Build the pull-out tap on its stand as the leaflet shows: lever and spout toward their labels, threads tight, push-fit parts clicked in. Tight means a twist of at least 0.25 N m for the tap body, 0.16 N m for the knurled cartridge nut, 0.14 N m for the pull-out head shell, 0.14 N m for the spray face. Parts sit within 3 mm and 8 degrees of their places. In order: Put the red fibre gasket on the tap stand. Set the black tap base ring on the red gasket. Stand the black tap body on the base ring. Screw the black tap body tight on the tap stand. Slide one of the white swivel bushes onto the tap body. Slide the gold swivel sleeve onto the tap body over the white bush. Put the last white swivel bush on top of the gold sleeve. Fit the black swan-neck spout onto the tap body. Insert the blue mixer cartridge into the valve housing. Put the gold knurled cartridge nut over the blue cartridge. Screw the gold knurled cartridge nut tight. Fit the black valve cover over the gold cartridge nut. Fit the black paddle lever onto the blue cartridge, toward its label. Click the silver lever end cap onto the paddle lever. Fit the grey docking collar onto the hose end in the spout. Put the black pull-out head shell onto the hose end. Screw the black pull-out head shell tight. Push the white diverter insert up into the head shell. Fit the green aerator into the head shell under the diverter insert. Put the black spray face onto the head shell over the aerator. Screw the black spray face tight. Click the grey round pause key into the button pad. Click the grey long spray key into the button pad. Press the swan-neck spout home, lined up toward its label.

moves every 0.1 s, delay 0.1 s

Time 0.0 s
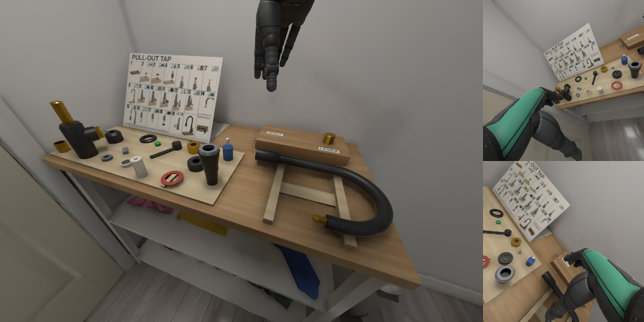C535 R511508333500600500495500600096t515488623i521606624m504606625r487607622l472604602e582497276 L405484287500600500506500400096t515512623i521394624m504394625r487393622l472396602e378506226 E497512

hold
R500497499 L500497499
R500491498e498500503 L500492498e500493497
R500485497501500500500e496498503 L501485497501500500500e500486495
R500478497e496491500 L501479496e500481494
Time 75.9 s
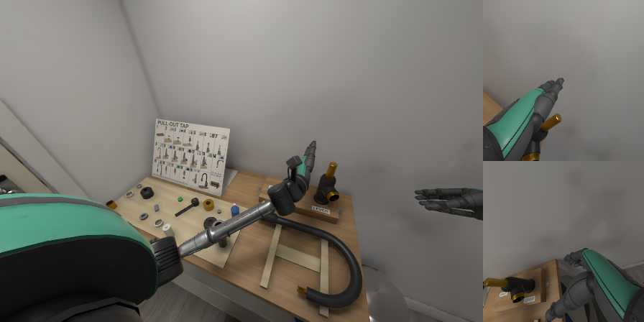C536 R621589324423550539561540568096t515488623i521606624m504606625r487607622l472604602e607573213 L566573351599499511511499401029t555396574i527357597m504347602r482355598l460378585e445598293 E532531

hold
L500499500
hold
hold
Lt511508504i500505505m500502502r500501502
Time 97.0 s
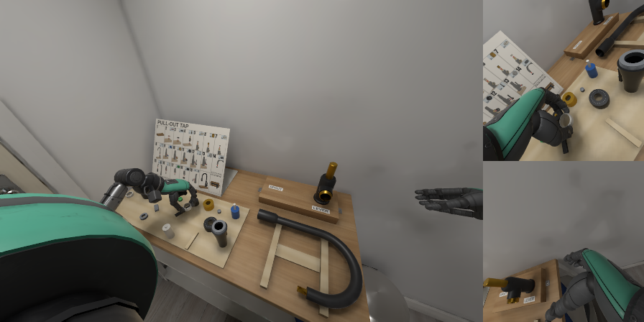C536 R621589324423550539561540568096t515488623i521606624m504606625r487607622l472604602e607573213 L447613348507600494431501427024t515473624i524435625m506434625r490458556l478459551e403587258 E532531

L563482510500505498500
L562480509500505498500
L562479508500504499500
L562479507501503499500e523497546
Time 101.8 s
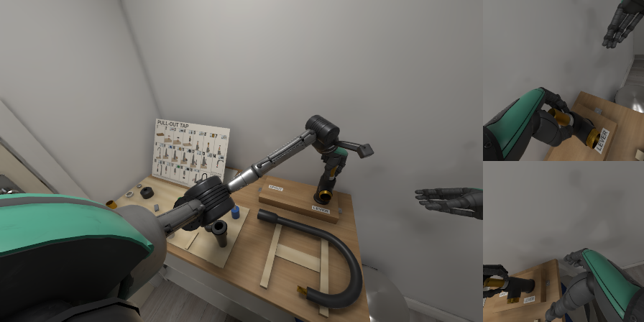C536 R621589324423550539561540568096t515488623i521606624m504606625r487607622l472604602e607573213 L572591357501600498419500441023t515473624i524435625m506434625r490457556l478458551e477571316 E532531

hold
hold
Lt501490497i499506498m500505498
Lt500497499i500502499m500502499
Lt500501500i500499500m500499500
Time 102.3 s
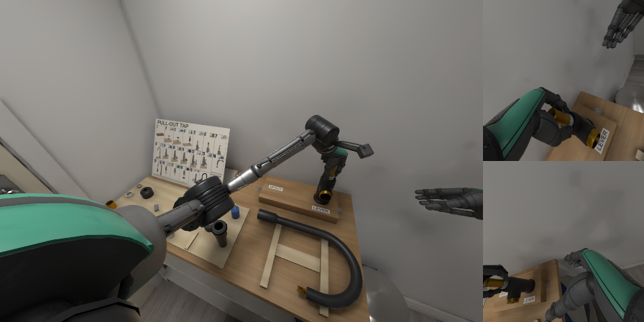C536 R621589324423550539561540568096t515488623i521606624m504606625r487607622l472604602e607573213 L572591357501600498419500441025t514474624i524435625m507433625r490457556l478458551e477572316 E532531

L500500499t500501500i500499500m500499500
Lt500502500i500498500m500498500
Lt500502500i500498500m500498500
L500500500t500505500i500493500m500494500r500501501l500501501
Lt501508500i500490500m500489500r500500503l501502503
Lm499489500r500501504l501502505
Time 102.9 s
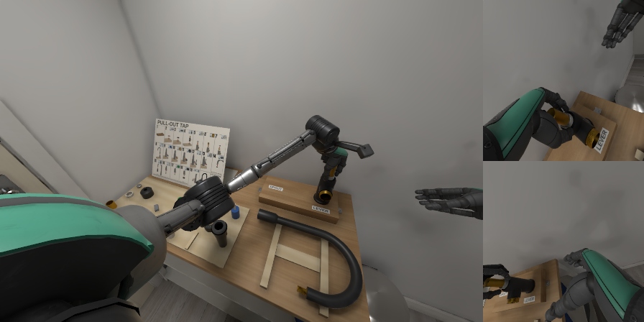C536 R621589324423550539561540568096t515488623i521606624m504606625r487607622l472604602e607573213 L572591357501600498419500441035t514478624i524429625m507428625r490458557l478459552e477572316 E532531

Lm499495500l500500504
Lm500501500r500503504l500500502
Lr500502504l500500502
hold
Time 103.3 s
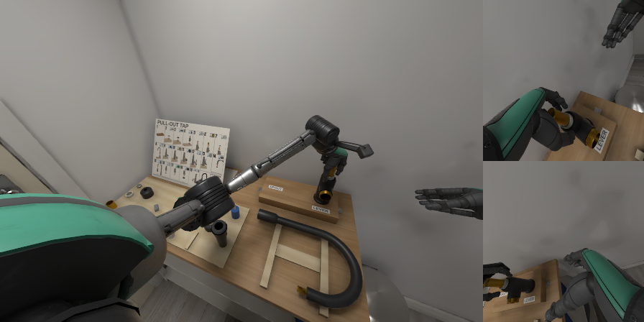C536 R621589324423550539561540568096t515488623i521606624m504606625r487607622l472604602e607573213 L572591357501600498419500441046t515484624i524423625m506422625r490460563l478460557e477572316 E532531

Lr500500502l500500502
L499497500r500500502
L498488500l501500502
L495477502500498500500
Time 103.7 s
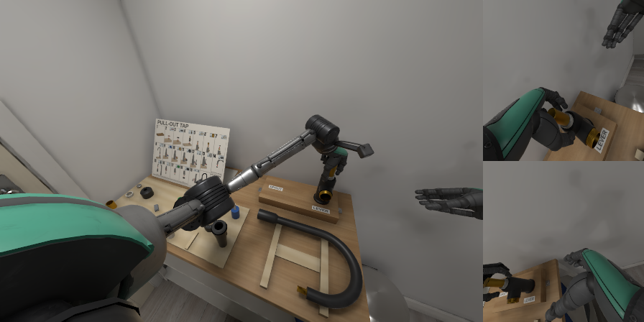C536 R621589324423550539561540568096t515488623i521606624m504606625r487607622l472604602e607573213 L572589357501600498419499441046t515484624i524423625m507423625r490460565l478461559e477571316 E532531

L486473505500494499500
L475476508500490498500
L461490511500485497500
L451504513499481496500
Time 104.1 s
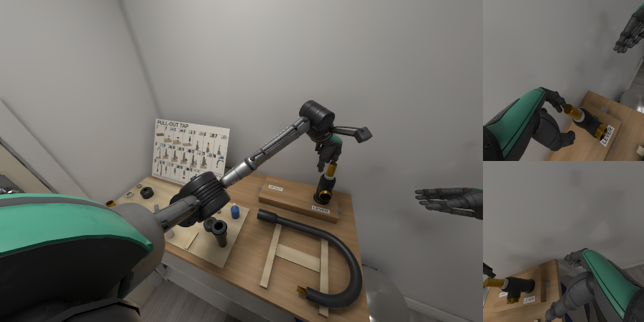C536 R621589324423550539561540568096t515488623i521606624m504606625r487607622l472604602e607573213 L565580359504600498426501433046t515484624i524423625m507423625r490460566l479461560e474570318 E532531

L444515514499479496500
L442519514499479496500
L440520513499479497500e451516490
L439519512498478497500e452512488
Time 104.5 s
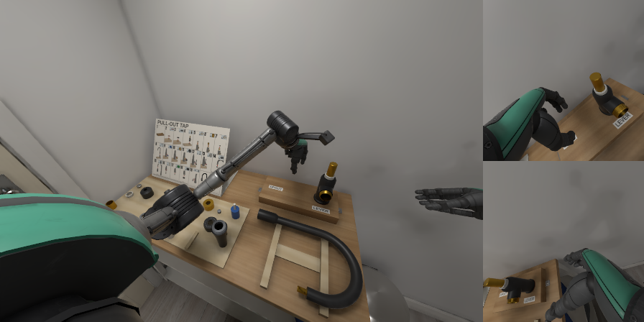C536 R621589324423550539561540568096t515488623i521606624m504606625r487607622l472604602e607573213 L539587366511599499452505412046t515484624i524423625m507423625r490460566l479461560e452580315 E532531

L439517511498478497500
L438516509498479498500
L437514508498480498500
L437513507498480498500
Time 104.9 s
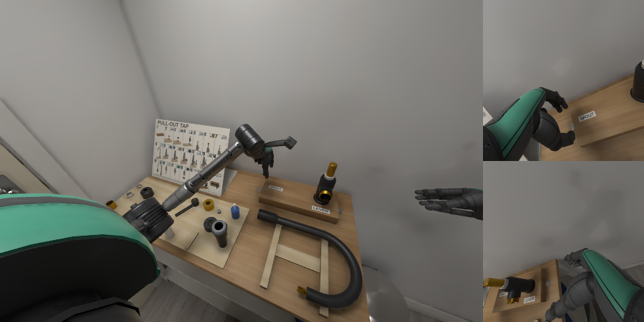C536 R621589324423550539561540568096t515488623i521606624m504606625r487607622l472604602e607573213 L517593370515599501478504403046t515484624i524423625m507423625r490460566l479461560e437583310 E532531

L437512506497479498500
L436512505497479498500
L436511504497480498500
L436510503498480499500
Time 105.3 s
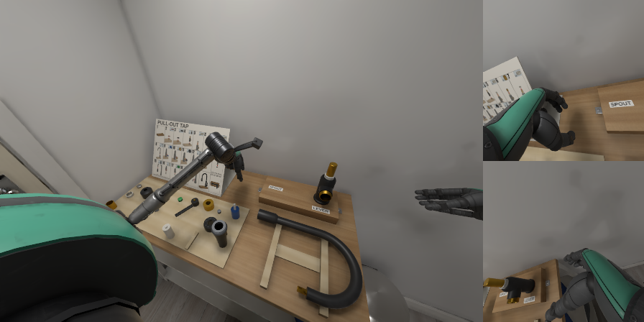C536 R621589324423550539561540568096t515488623i521606624m504606625r487607622l472604602e607573213 L491598372519598502507501400046t515484624i524423625m507423625r490460566l479461560e420583301 E532531

L436510502498479499500
L436510501497479499500
L436511500497479499500
L436511500498479499500
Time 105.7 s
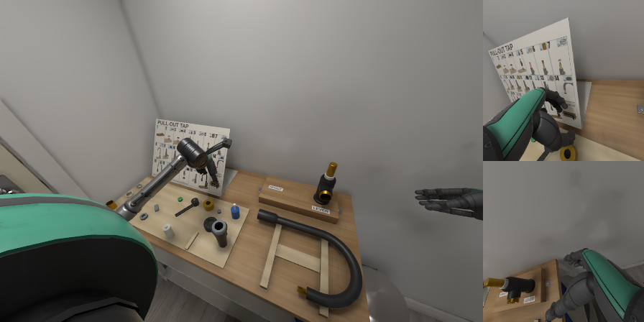C536 R621589324423550539561540568096t515488623i521606624m504606625r487607622l472604602e607573213 L464602373520598505536497407046t515484624i524423625m507423625r490460566l479461560e409583290 E532531

L436511499498479499500
L435511498497478500500e491502478
L435511497497477500500e493501482
L436510497497476500500e496502485
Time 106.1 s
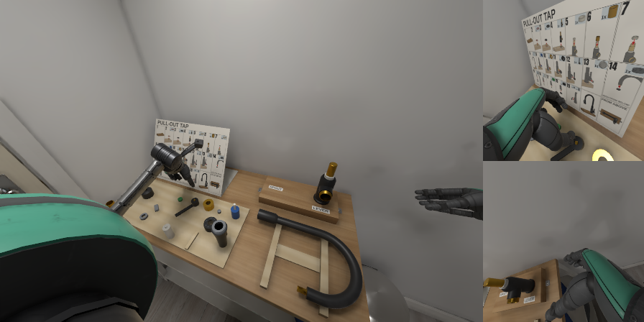C536 R621589324423550539561540568096t515488623i521606624m504606625r487607622l472604602e607573213 L438606372520598508562494422046t515484624i524423625m507423625r490460566l479461560e404585279 E532531

L436510496497476500500e498502488
L435510495496475501500
L435509494496474502500
L436507493496473502500
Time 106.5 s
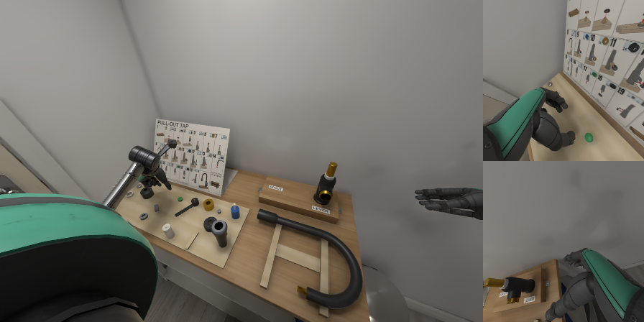C536 R621589324423550539561540568096t515488623i521606624m504606625r487607622l472604602e607573213 L412610371517598510585490448046t515484624i524423625m507423625r490460566l479461560e403585273 E532531

L437506492495472502500
L437505492495471503500e496492511
L438504492495471504500e495489515
L440503491494471504500e495487518
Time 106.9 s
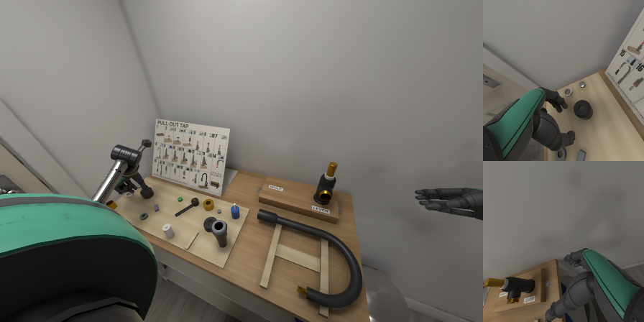C536 R621589324423550539561540568096t515488623i521606624m504606625r487607622l472604602e607573213 L386612368511599509599491486046t515484624i524423625m507423625r490460566l479461560e402584276 E532531

L445503491494472503500
L451503492495475503500
L459506493496479503500
L467509494496483503500
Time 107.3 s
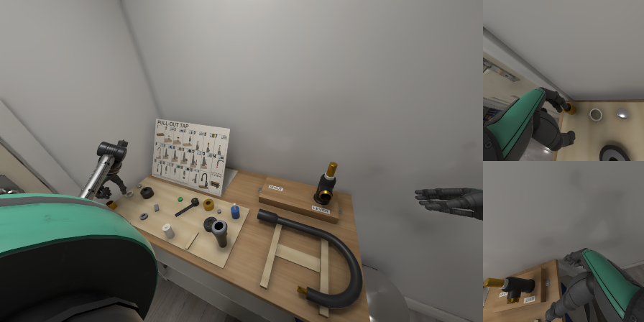C536 R621589324423550539561540568096t515488623i521606624m504606625r487607622l472604602e607573213 L362614364504600504596495527046t515484624i524423625m507423625r490460566l479461560e401577285 E532531

L477513495497488503500
L486514497498493502500
L494509498499497501500
hold
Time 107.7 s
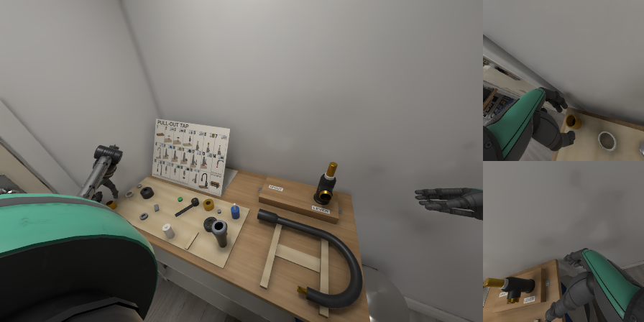C536 R621589324423550539561540568096t515488623i521606624m504606625r487607622l472604602e607573213 L355618362501600501592499538046t515484624i524423625m507423625r490460566l479461560e401575289 E532531

hold
L500505500
L500510501
L501513501500499500500
L501512500
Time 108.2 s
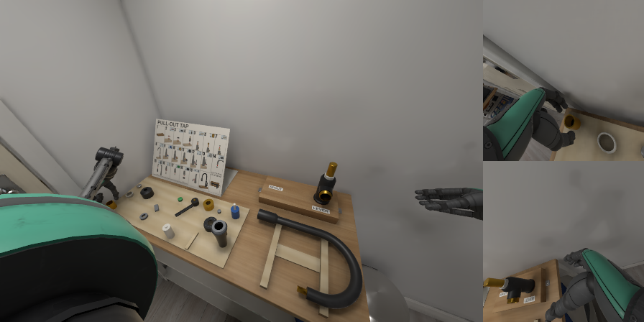C536 R621589324423550539561540568096t515488623i521606624m504606625r487607622l472604602e607573213 L355621363501600501592499538046t515484624i524423625m507423625r490460566l479461560e402576289 E532531

L500510500
L500508500
L500505499
hold
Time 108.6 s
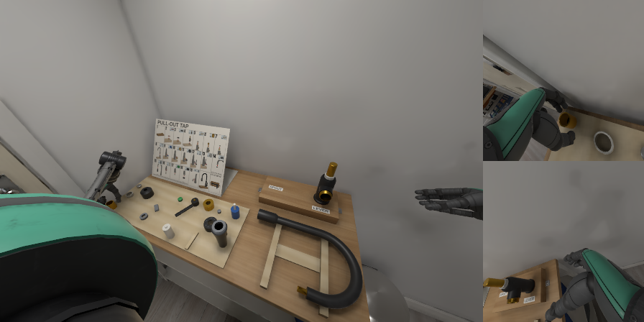C536 R621589324423550539561540568096t515488623i521606624m504606625r487607622l472604602e607573213 L355625363501600501592499539046t515484624i524423625m507423625r490460566l479461560e403577290 E532531

hold
L500500500
Lt500498500i500503500m500502500
Lt500495500i500505500m500504500
Li500505500m500504500
Lt500496500i500505500m500504500
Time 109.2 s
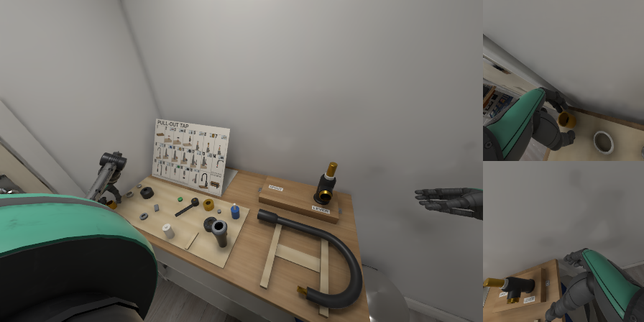C536 R621589324423550539561540568096t515488623i521606624m504606625r487607622l472604602e607573213 L355626362501600501592499539042t515482624i524425625m507425625r490460566l479461560e403577290 E532531

Lt500497500i500505500m500504500
Lt500497500i500505500m500504500
Lt500497500i500505500m500504500
Lt500497500i500505500m500504500
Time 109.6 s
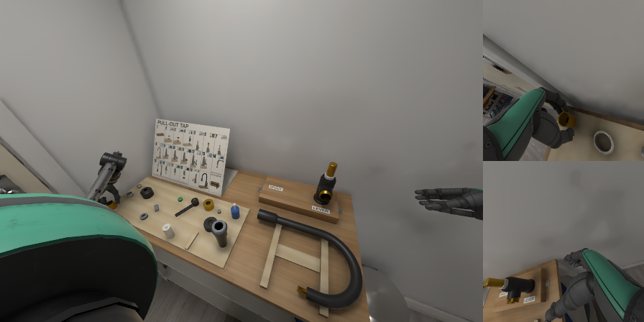C536 R621589324423550539561540568096t515488623i521606624m504606625r487607622l472604602e607573213 L355625362501600501592499539030t515477624i524433625m507430625r490460566l479461560e403577290 E532531

Lt500496500i500505500m500504500
Li499500500m500504500
Lt500501500m500504500
Lt500497499i499504499m500501499
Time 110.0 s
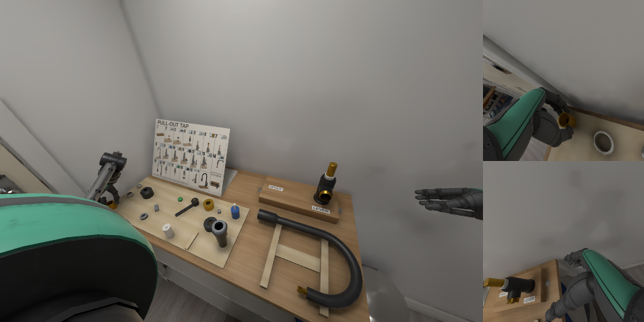C536 R621589324423550539561540568096t515488623i521606624m504606625r487607622l472604602e607573213 L355625362501600501592499539025t515475624i524435626m507434625r490460566l479461560e403577290 E532531

Lt500490498i500507499m500502499r500499498l500500498
Lt500489498r500500497
Lt501488498m499504499r500500497l501500497
Li499506498r500500497
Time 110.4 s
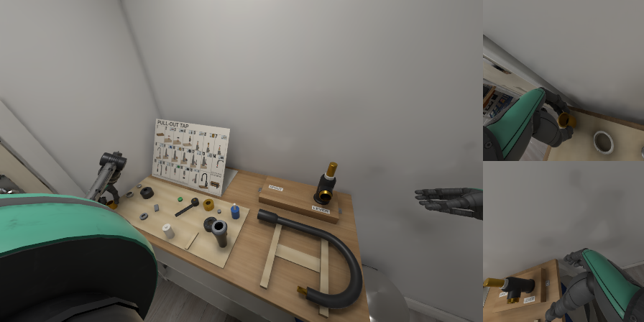C536 R621589324423550539561540568096t515488623i521606624m504606625r487607622l472604602e607573213 L355625362501600501592499539023t515474624i524437626m507435625r490460564l479460558e403577290 E532531

Lt501488497i498508498m500506498r500500497l501500498
Lr500500497l500500498
Lr500500497l500500498
hold
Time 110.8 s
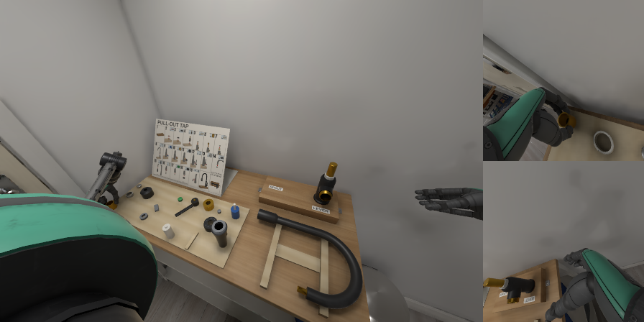C536 R621589324423550539561540568096t515488623i521606624m504606625r487607622l472604602e607573213 L355625362501600501592499539022t515474624i524437626m506435625r490460561l479460555e403577290 E532531

Lt502488497r500499498l500499498
L500498500
L500497500
L500494500r499499498l500499498
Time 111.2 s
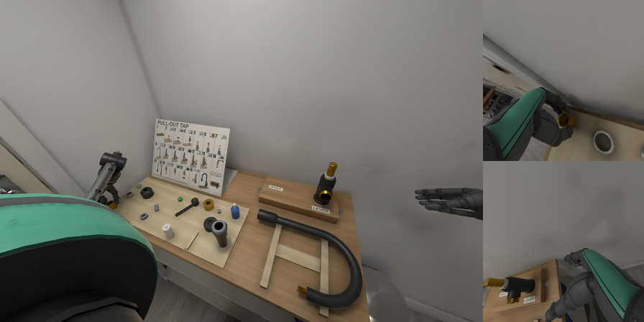C536 R621589324423550539561540568096t515488623i521606624m504606625r487607622l472604602e607573213 L355625362501600501592499539023t516474624i524437626m506435625r491459558l479459553e403577289 E532531

L501491500
L506485500501503499500
L513480501502506498500r500498499
L525481502503512496500e495505484
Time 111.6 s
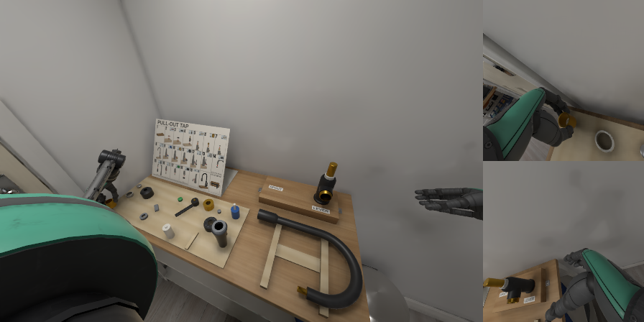C536 R621589324423550539561540568096t515488623i521606624m504606625r487607622l472604602e607573213 L356622363501600501593498538023t516474624i524437626m506435625r490459556l478459551e402577289 E532531

L536486503504518494500t501487497i499508497
L547491504505523493500t501485496i499509497m500506498
L555494504505526493500t501483496i498510497m500507498
L560496505505529493500t501482495
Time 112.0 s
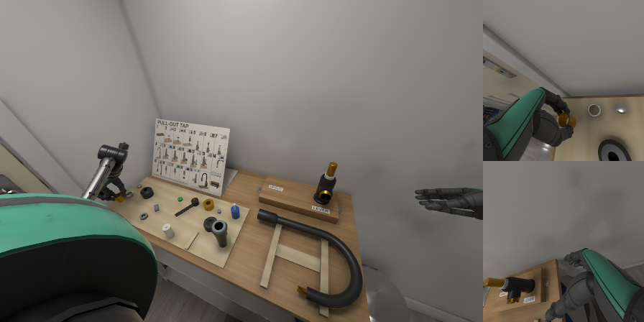C536 R621589324423550539561540568096t515488623i521606624m504606625r487607622l472604602e607573213 L373615364511599507599489510022t515474624i524437626m506436625r490457556l478459551e402583279 E532531

L563496506505531493500m499507497e504511482
L565495506504531493500t502483495e503507487
L565494505503530493500e504505492
L566493504502529493500e504504498
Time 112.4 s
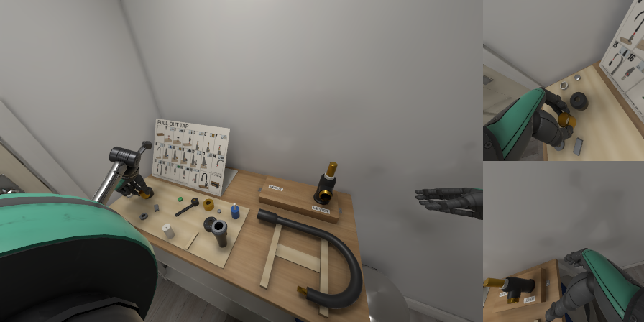C536 R621589324423550539561540568096t515488623i521606624m504606625r487607622l472604602e607573213 L396613366521598507594482472022t515473624i523437626m506436625r490457556l478459551e403586274 E532531

L566491504502529494500
L565490504502528494500
L565488504502527494500
L565487504502526495500
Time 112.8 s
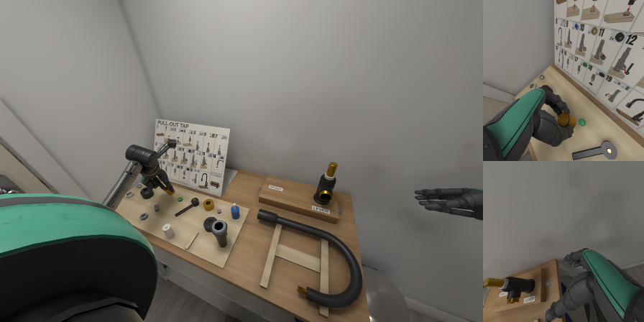C536 R621589324423550539561540568096t515488623i521606624m504606625r487607622l472604602e607573213 L427609368531595498570476433022t516473624i523437626m506436625r490457556l478459551e406587276 E532531

L565486503503526496500e504496519
L566486502503526496500
L565485501503525496500
L565484500504524497500
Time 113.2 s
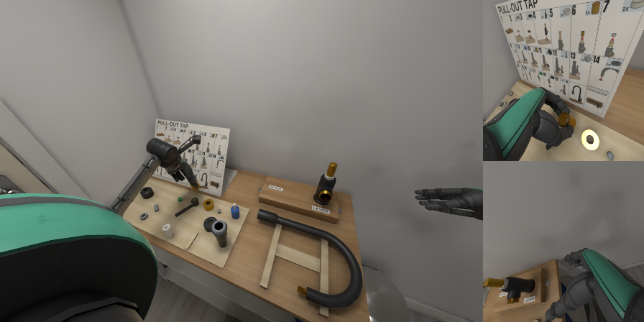C536 R621589324423550539561540568096t515488623i521606624m504606625r487607622l472604602e607573213 L454604368533594489540476411022t516473624i523437626m506436625r490457556l478459551e408586284 E532531

L565484499504524497500
L566484499505524498500
L566484498506523499500t500483495i499511496
L565483497506523500500
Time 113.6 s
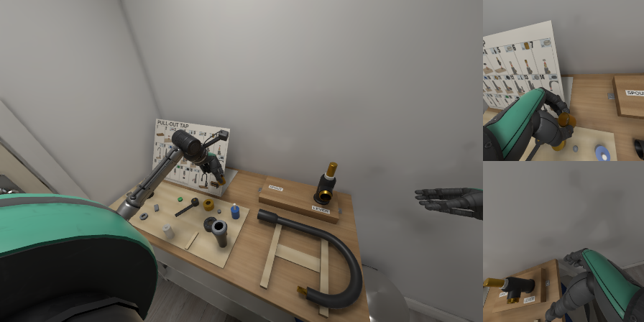C536 R621589324423550539561540568096t515488623i521606624m504606625r487607622l472604602e607573213 L478598367531594485511481402022t516473624i523437626m506436625r490457556l478459551e413584293 E532531

L565482496507522501500
L565481496507522501500
L565481495507522502500
L565479494507521502500
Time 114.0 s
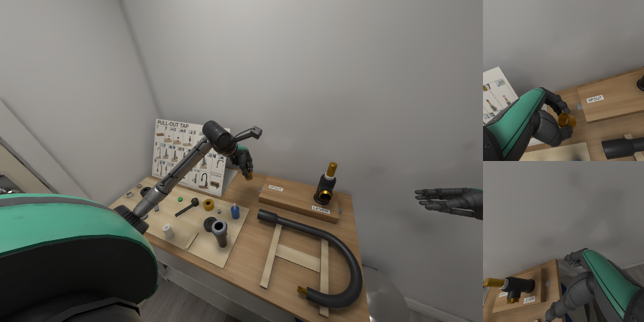C536 R621589324423550539561540568096t515488623i521606624m504606625r487607622l472604602e607573213 L508590365523596485475491404022t514473624i524438625m506436625r490457556l478459551e430582308 E532531

L565478494508520503500
L564477493508520503500
L563476492507520504500
L562475492507519504500
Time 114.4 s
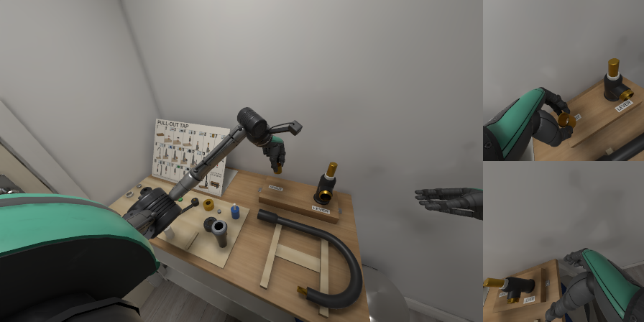C536 R621589324423550539561540568096t515488623i521606624m504606625r487607622l472604602e607573213 L531582363515598489451497413022t514473624i524438625m506436625r490457556l478459551e445578315 E532531

L560475493506517504500
L555478493506516504500t503483496m501507498
L550480494505514504500
L543485495505512503500
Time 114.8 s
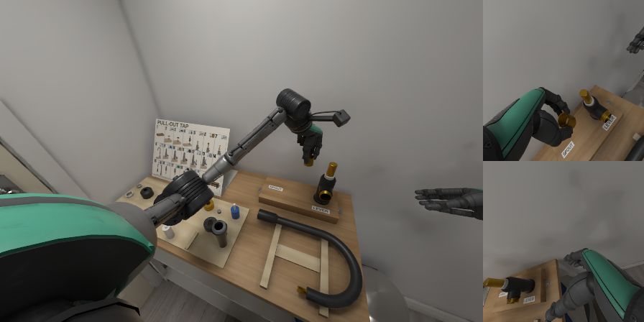C536 R621589324423550539561540568096t515488623i521606624m504606625r487607622l472604602e607573213 L555573359506600494430500428022t515473624i524438625m506436625r490457556l478459551e466569321 E532531

L536491495504510503500
L525501497503507502500
L516506498502505501500
L508506500
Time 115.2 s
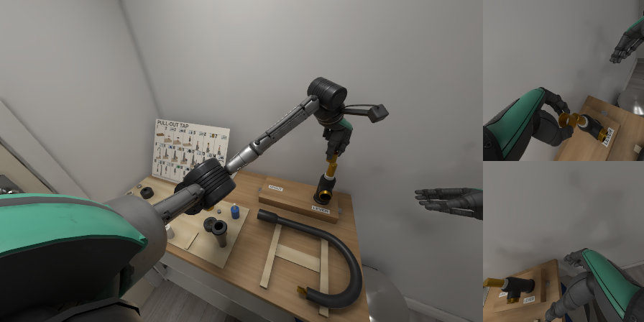C536 R621589324423550539561540568096t515488623i521606624m504606625r487607622l472604602e607573213 L570569357501600499420500439022t515474625i524438625m507436625r490457556l478459551e479562320 E532531

hold
hold
hold
L500501499502500501500
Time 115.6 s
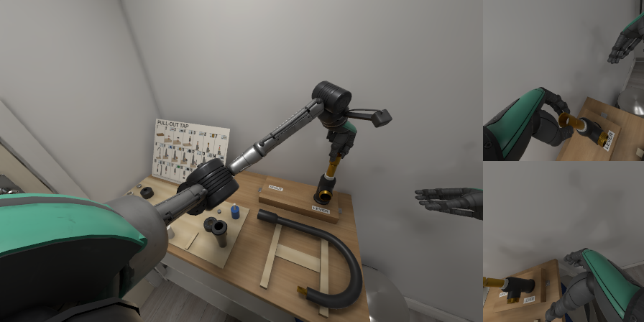C536 R621589324423550539561540568096t515488623i521606624m504606625r487607622l472604602e607573213 L572571357501600499419500441022t515474625i524438625m507436625r490457556l478459551e480562320 E532531

L501503499504500502500
L502503498503500502500
L502502499502500502500
L501502500
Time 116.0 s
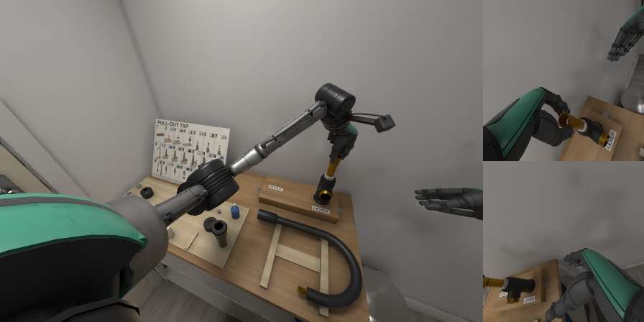C536 R621589324423550539561540568096t515488623i521606624m504606625r487607622l472604602e607573213 L572572357498600504419500441022t515474625i524438625m507436625r490457556l478459551e481562320 E532531

L500504500
L500505499
L499505499
L499506499
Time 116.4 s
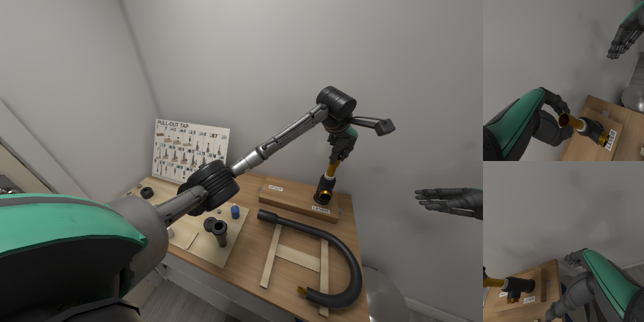C536 R621589324423550539561540568096t515488623i521606624m504606625r487607622l472604602e607573213 L573574357497600504419500441022t515474625i524438625m507436625r490457556l478459551e481562319 E532531

L500509500
L500512500
L500514499
L499515499t502488497i498508498m500505498
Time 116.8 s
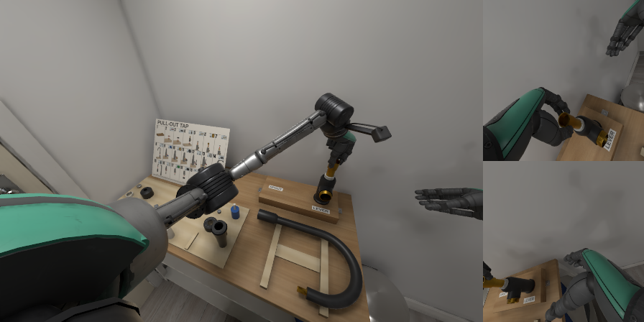C536 R621589324423550539561540568096t515488623i521606624m504606625r487607622l472604602e607573213 L573578357497600504419500441022t515473624i524438625m507436625r490457556l478459551e480564319 E532531

L499515499t503486496
L500511499t503484495i498510497m500507497
L500507499t503483495i498511496m499508497
L500505499
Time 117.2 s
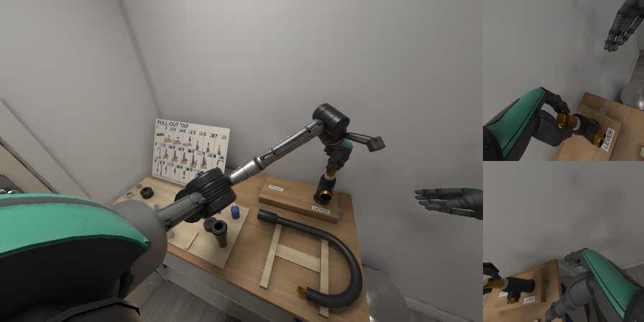C536 R621589324423550539561540568096t515488623i521606624m504606625r487607622l472604602e607573213 L572583357497600504419500441022t516473624i524437626m507435625r490457556l478459551e478567318 E532531

L500504499
Lm500508497
hold
hold
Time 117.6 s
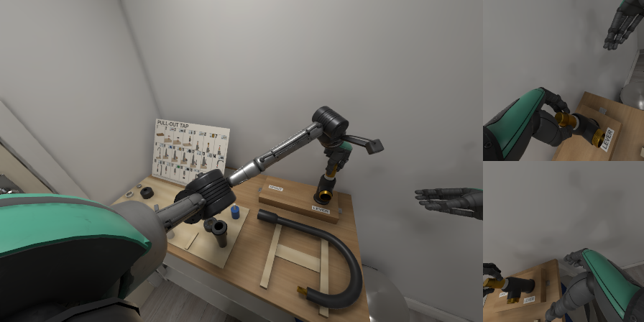C536 R621589324423550539561540568096t515488623i521606624m504606625r487607622l472604602e607573213 L572585357497600504419500441022t516473624i524437625m506436625r490457556l478459551e478568318 E532531

hold
Lt502485496i498510497m500507497
Lt501493499i499504499m500503499
Lt500501500i500499500m500499500
hold
Lt500501500i500499500m500498500
L500500499t500502500i500498500m500498500
